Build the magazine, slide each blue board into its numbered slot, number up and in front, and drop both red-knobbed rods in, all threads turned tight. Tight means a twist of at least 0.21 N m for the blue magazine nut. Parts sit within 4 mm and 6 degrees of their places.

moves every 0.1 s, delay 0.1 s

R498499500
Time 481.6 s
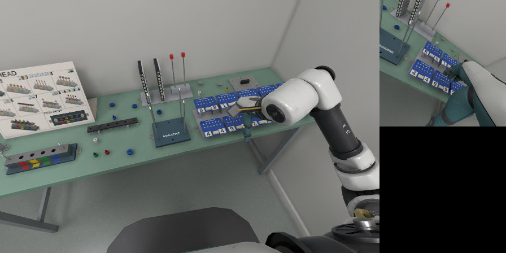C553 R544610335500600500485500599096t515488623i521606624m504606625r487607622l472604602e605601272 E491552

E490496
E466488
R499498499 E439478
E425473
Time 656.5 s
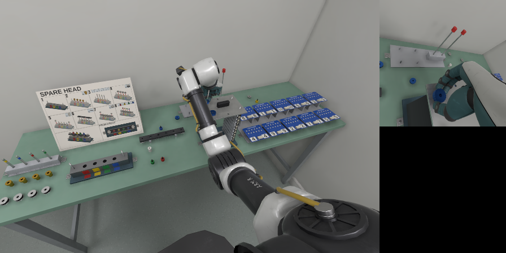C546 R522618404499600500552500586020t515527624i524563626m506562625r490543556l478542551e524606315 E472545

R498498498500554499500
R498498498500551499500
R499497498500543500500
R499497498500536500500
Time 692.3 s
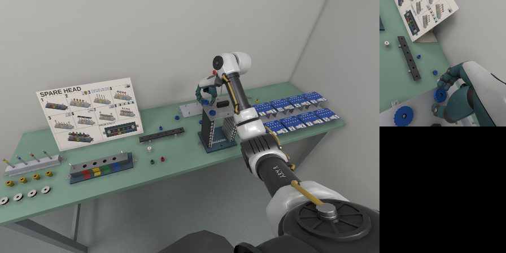C546 R521618403501600500408501540033t515522625i523571625m506571625r490541566l479540559e552597322 E472545

R500497499500459501500l500499501
R499497498500466501500
R499497497500472500500
R500498497501479499500
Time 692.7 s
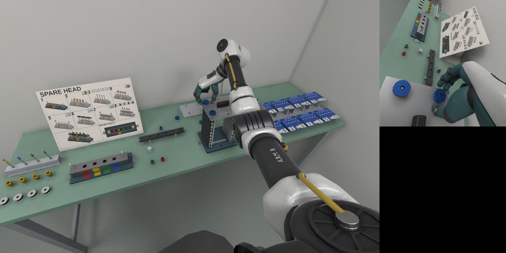C546 R521618403500600499400500493033t515522625i523571625m506571625r490540566l479539560e544582330 E472545

R499497497501488500500
hold
hold
R500498498500500499500
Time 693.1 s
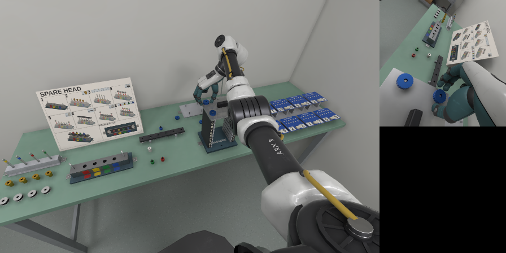C546 R521618403500600500402500482033t515522625i523571625m506571625r490540566l479539560e541576332 E472545

hold
hold
Rt500504500i500496500m500497500
R500498497500501500500t500506500i500495500m500495500
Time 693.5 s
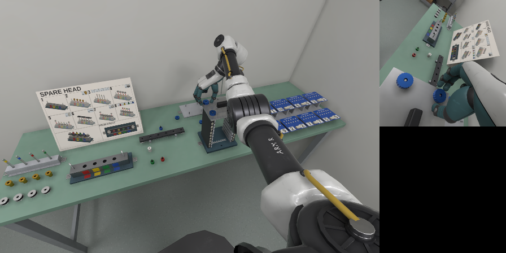C546 R521618403500600500402500482032t515523625i523570625m506570625r490540566l479539560e540575333 E472545

Ri500495500
R500498497500502500500t500505500i500495500m500495500
Rt500500499i500495500m500495500
R500498497500503500500t500503499i500499499m500499499
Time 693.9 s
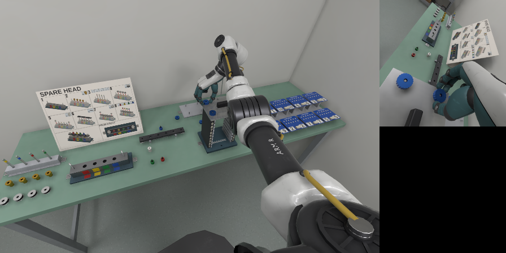C546 R521618403500600499401500484023t515527625i524565626m507565626r490540566l479539560e541576332 E472545

R500498498500510500500t501509498i500497499m500498499r500501499l500501499
R501499498500519500500t501515496i499496498m500496498r500500497l501500497
R500498497500527500500t502516496i499494498m499494498
R499498497500535500500i499492498r500500497l501501497
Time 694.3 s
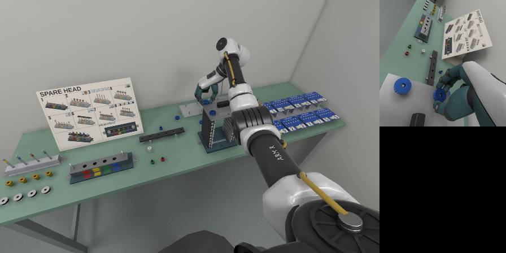C546 R522618403500600499400501506021t514529624i524565625m506566625r490540564l479539557e547587328 E472545

R499498497500542500500m500493497r500500497l501500497
R499498498500548500500t502512497r500500497
R499498498500552500500t502509498i498495499m500495498r500500497l500500498
R499498498501555500500t503511497i498494498m500494498r500500497l500500498
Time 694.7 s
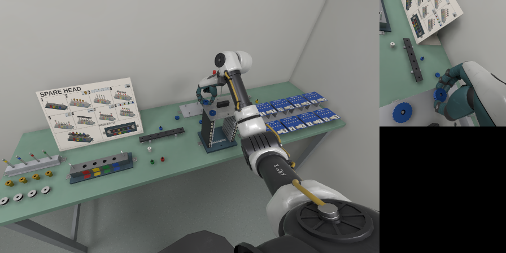C546 R521618403500600499423501564021t514529624i524565625m507565625r491540560l479539554e553602319 E472545

R499498498501559500500t503513497i498493498
R499498498500559500500m500493498r500501498l500501498
R500498499500560500500
R500498499500560500500
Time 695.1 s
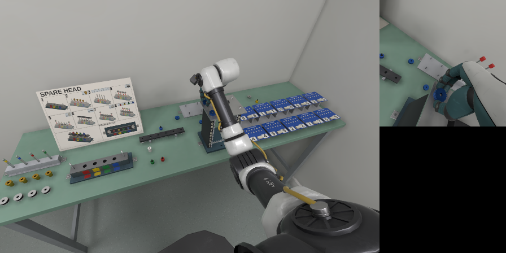C546 R521618403499600500492500600021t515529624i524565625m507565625r491540558l479540552e541611313 E472545

R500498498499561499500t502513496r499501499l500501499
R500498498499560499500
R500498498499560499500
R500498498500553499500r500501499
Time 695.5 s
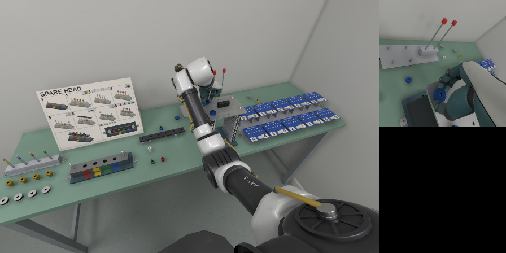C546 R522618403499600500568501573021t516529624i524565625m507565625r490541557l478541551e523605315 E472545

R500498498500542499500
R500498498500528499500
hold
R501498498500504500500
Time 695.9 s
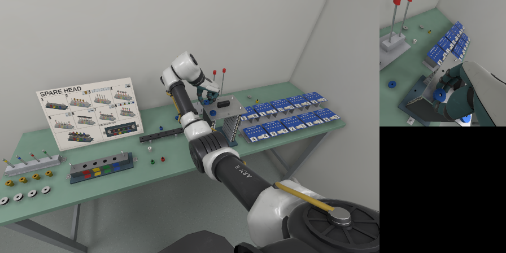C546 R522618403500600500592500539021t516529624i524565625m507565625r490542556l478541551e516597319 E472545

hold
hold
R500498498500495500500t500510498i499495499m500496499r500501500
R500498498500490500500t500503500i500498500m500499500r500501500
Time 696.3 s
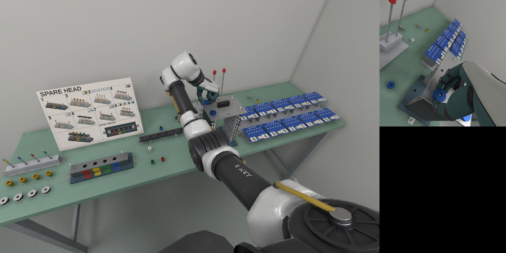C546 R522618403500600500592500539021t516529624i524565625m507564625r490542556l478541551e516597319 E472545

R500498498500481500500t500499500i500501500m500501500r500499500
R500498498500472500500t500497500i500503500m500503500r500499500
R500498499500459500500t500495500i500505500m500505500
R500498499500448500500
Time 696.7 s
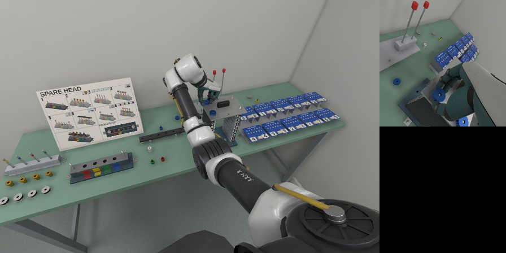C546 R522618403500600500572500570027t516525625i524568626m507567625r490542556l478541551e521604315 E472545

R500498499501442500500m500503500r500499502l500499501
R500498498501441501500t499499500l501497503
R499497499500441501500m500501500r500499506l500498505
R499497499500441501500
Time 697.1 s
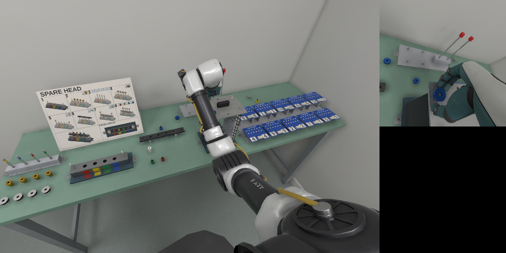C546 R522618403500600499500501600033t515523625i524571626m507570625r490540559l479539554e539611313 E472545

R499497499500441501500l500500503
R499498498500442501500r500500502
R499497498500443501500r500500502l501500502
R499498498500444501500r500500502
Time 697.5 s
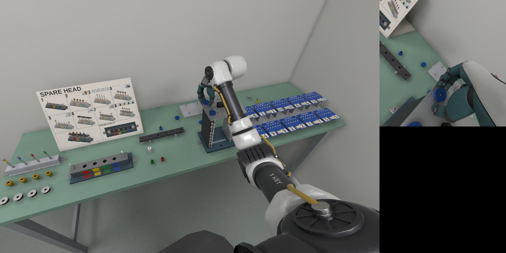C546 R521619403501600499429501570033t515523625i524571626m507571625r490540563l479539557e552604318 E472545

R500497499500448501500r500500502l500500502
R500497499500454501500r500500502
R500497499500459501500l500500501
R499497498500466501500
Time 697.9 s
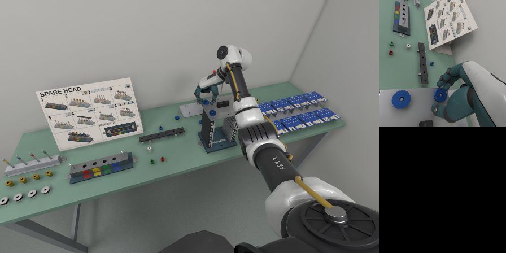C546 R522618403500600499401500512033t515523625i524571626m507571625r490540566l478539559e548589327 E472545

R499497498501473500500
R499498498501480500500
R499498497500488500500
hold
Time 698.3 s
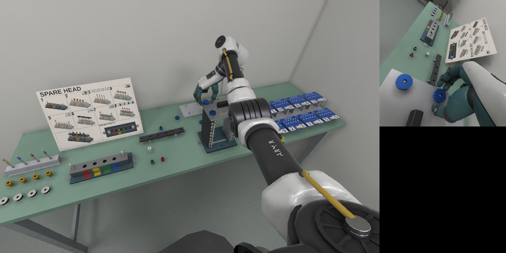C546 R521618403499600499402499483033t515523625i524571626m507571625r490540566l479539559e541575333 E472545

hold
hold
Rt500506500i499493500m500495500
R499498497501501499500
Rt500506500i500493500m500495500
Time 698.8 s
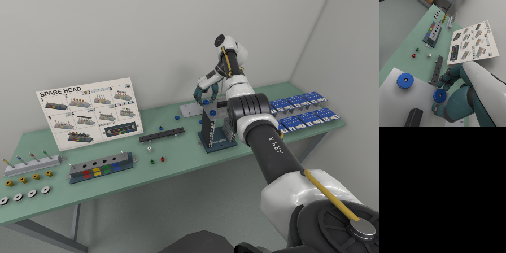C546 R521618403500600499402500482025t515526625i524566626m507567625r490540566l479539559e540575333 E472545

R500498497500502500500t500501500i500493500m500495500
Ri500498499m500495500
R500498498500503500500t500505499i499496499m500499499
R501498498501511500500t501511497i499495498m499497498r500500499l500501499
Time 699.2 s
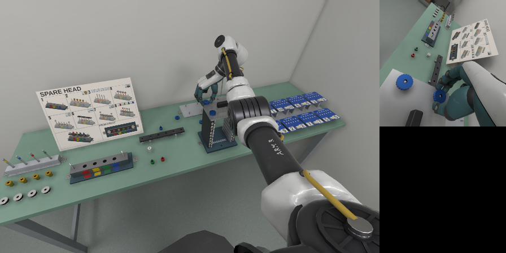C546 R521618403500600499401500485023t515526625i524564626m507564626r490540566l479539559e541577332 E472545

R501498498501520500500t501516495i499492497m499495497r500500497l501500497
R501498497500528500500t502517495i499491497m499494497
R500498498500535500500t502515496i498490497m500493497r500500497l501501497
R499498498500541500500r500500497l501501498
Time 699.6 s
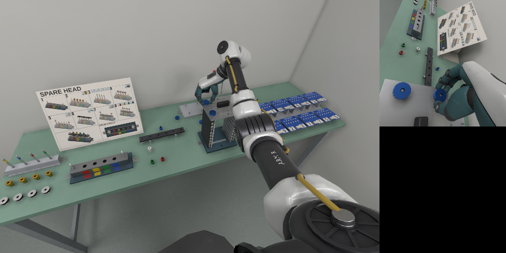C546 R521618403500600499402500520020t514529624i525564626m506565625r491540563l479539556e549592326 E472545

R499498498500547500500l500500498
R499498498500552500500t503514496m500493498r500500497l500500498
R499498498500555500500
R499498498500558500500r499500497l500501498
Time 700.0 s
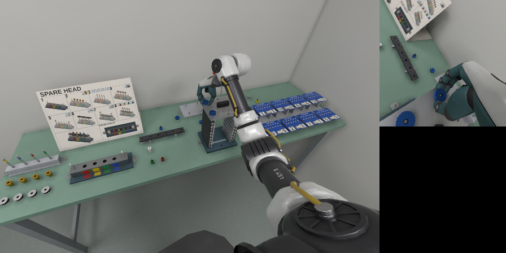C546 R521618403500600500437500578020t514529624i524564626m506565625r491540560l479540554e552605316 E472545

R500498498500558500500
R500498498500559500500
R500498498500560500500t503514496r500501498l500501499
R500498498499559499500
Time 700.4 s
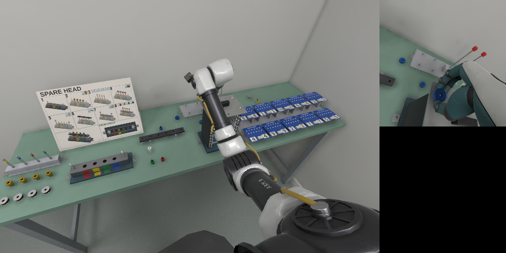C546 R522618403498600500513500599020t515529624i524564626m506565625r490540558l478541552e536611312 E472545

R500498498499558499500
R500498498499558499500i498489497r500502499l500501499
R500497498500551499500
R500497498500541499500
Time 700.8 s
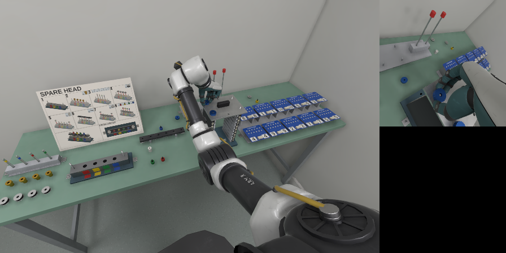C546 R522618403499600500578501562020t515529624i524564626m506564625r490542556l478542551e520603316 E472545

R500497498500526499500
hold
hold
hold
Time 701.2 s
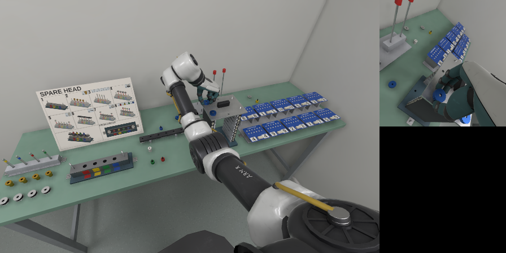C546 R522618403500600500590500543020t515528624i524563626m506564625r490543556l478542551e517598318 E472545

R500498498500496500500t501510498i499493498m500497499
R500498498500491500500t500502500i500498500m500499500
R500498498500482500500t500498500i500502500m500502500
R499499498500474500500t499497500i500504500m500504500
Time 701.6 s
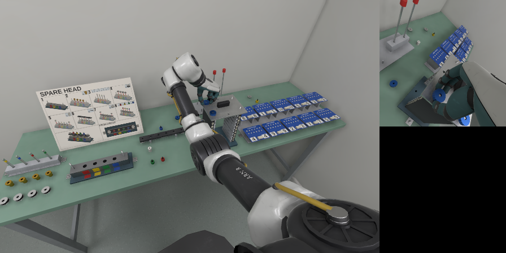C546 R522618403500600500585500553023t516527625i525565626m506564625r490543556l478542551e518601317 E472545

R499499498500462500500t499494500i500508500m500507500r500500501l500500501
R500499499500453500500i499507499m500505500r500500503l500498504
R500498499500448500500t500498500r500499504l501497504
R500498499500446500500i499500499r500498507l500499503
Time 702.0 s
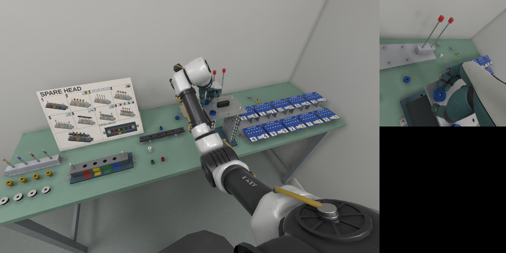C546 R522619403500600499541500591035t515522625i524572625m506570625r490542559l478540554e529609313 E472545

R499497498501446501500t500501500l501498503
R499497498500447501500r500500504l501498503
R499498498500446501500r500500502l501499503
R500498499500448501500r500500502
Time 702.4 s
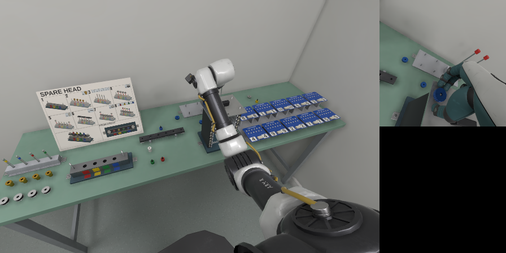C546 R521619403500600499468501595033t515523625i524571625m506570625r490541564l479538557e546610314 E472545

R500498499500455501500
R500497499500467501500l500500501
R499498498500481501500l500500501
hold
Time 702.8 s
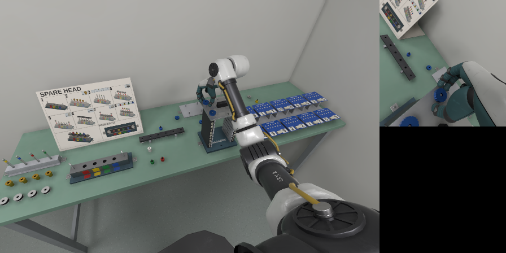C546 R521619403500600500427500569033t515523625i524571625m506570625r490541566l479539559e553604318 E472545

R499498498
hold
R500498499
hold
R500498499
R500498500
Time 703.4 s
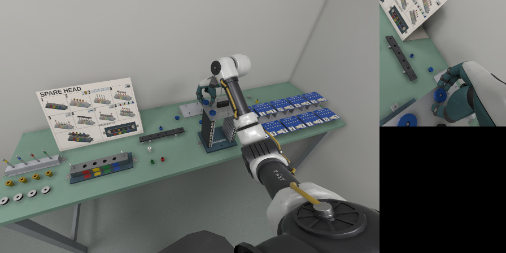C546 R521619403500600500427500568033t515523625i524571625m506570625r490541566l479539559e554603318 E472545

R500498500
hold
hold
Rt500506500i500496500m500495500
hold
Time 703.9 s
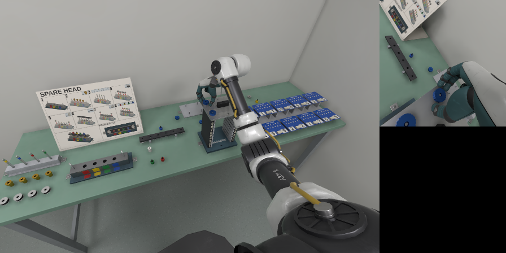C546 R521619404500600499427500568032t515523625i524570625m506570625r490541566l479539559e553603318 E472545

R499498499500501500500t500506499i500496500
Rt500505500i500496500m500495500
Rt500500499i500496500m500495500
R499498499501501500500i500496500m500498500
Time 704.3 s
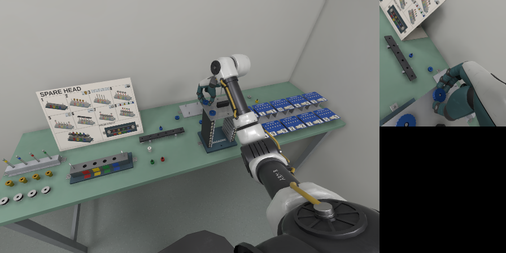C546 R521619404500600499427500569023t515527625i524566625m506564626r490541566l479539559e553603318 E472545

Rt501514496i499495499m500495498r500500499
R500498498500502500500t503529490i498490496m500489494r500500497l501501498
R500498498500507500500t504539483i498484494m499484492
R499498499500514500500r500500497l501501497
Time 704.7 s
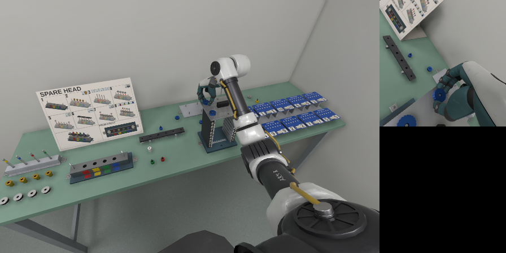C546 R521619404499600500430500572019t515529624i524565625m506563625r490541563l479539557e553604317 E472545

R498498499500521500500i498483494r500500497
R498497499500527500500t505535484i497483494l500500498
R498497499500530499500r500500497l500500498
R498498500500531499500
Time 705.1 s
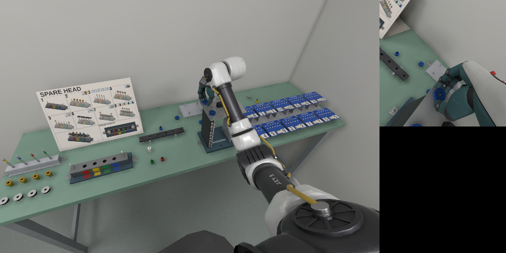C546 R521619404500600499458500591018t514530624i525564625m505562624r490541561l479540555e548608315 E472545

R498498500500531500500t506535484i496483494r500500497l500501498
R499497500501530500500
R499498500501526500500t507536484r500501498l500501498
R499498500500520499500
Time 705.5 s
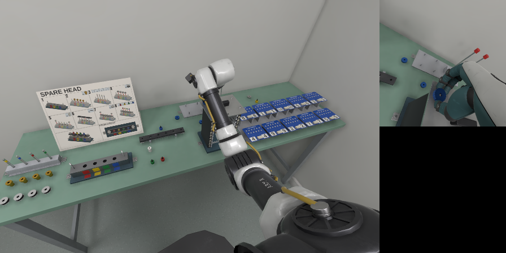C545 R521619404499600500496500600019t513530624i524564625m505562624r490541558l479541553e540611313 E472545

R499498500500511499500
Rt509536484r499501499l500501499
hold
hold
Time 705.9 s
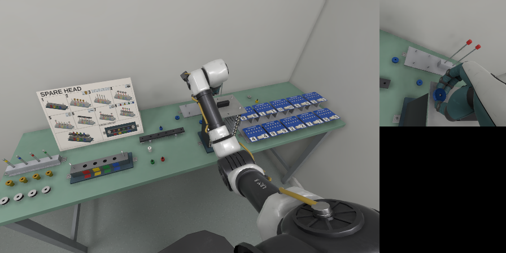C545 R522619404500600500505500600019t513530624i523564625m505562624r490542557l478542551e537611313 E472545

R499497500500504500500i498482494r500501499
R499497500500508500500
R499498500500513500500
R498498500500516500500
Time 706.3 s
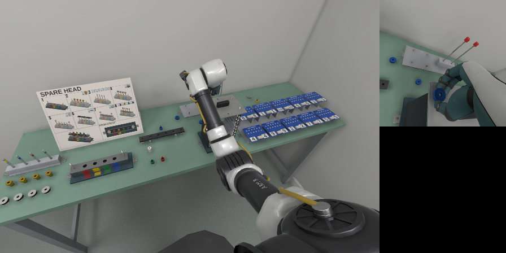C545 R522619404500600500515500599017t513530624i525564625m505561624r490543556l478542551e535611313 E472545

R498498500500515500500t510536483i496482493
R498498500501511500500
R498497500501506500500
hold
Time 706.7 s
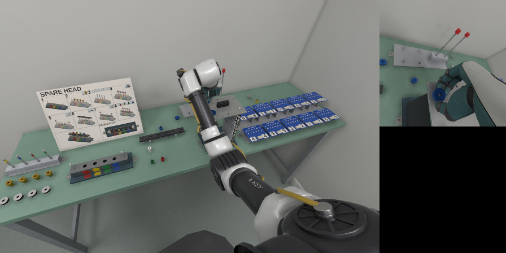C545 R522619404500600500530500595017t511530624i525564625m505561624r490543556l478542551e531610313 E472545

R498497501500501500500t512536483m501487494
hold
hold
R497498501500507500500t513536483i496481492
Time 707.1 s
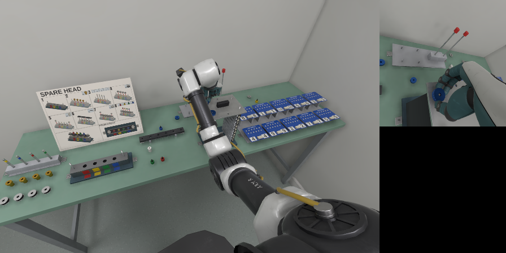C545 R522619404500600500531500595017t512530624i525564625m506561624r490543556l478542551e530610313 E472545

R497498501500514500500
R497498501500518500500
R497498501501517500500
R497497501501511500500
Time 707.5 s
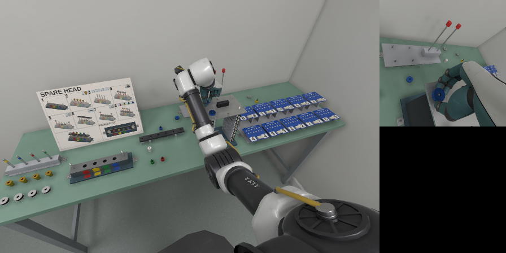C545 R522619404500600500549500587017t512530624i525563625m507561624r490543556l478542551e526608314 E472545

Rt514537483
hold
hold
R498498501500506501500
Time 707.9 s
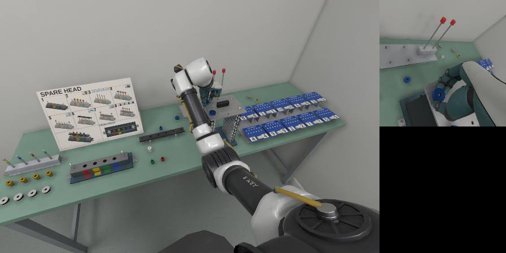C545 R522619404500600500552500585018t515529624i525563625m507561624r490543556l478542551e525608314 E472545

R498498501500511501500
R497498501500514500500
R497498501501514500500
R498498501501510500500
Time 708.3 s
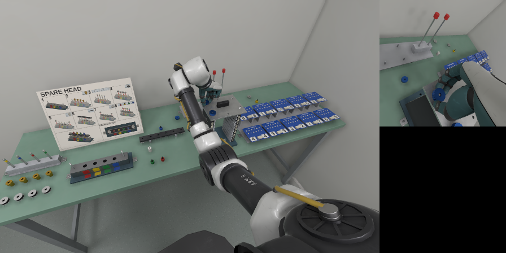C545 R522619404500600500565500576018t515529624i525563625m507562624r490543556l478542551e522606315 E472545

hold
R498498501500501500500t513538482i495481492
hold
hold
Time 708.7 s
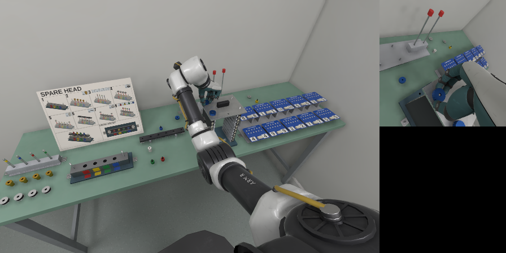C545 R522619404500600500568500573018t515529624i524564625m507561624r490543556l478542551e522605315 E472545

R498498501500504500500
R498498501500508500500
R498498501501511500500
R498498501501511500500
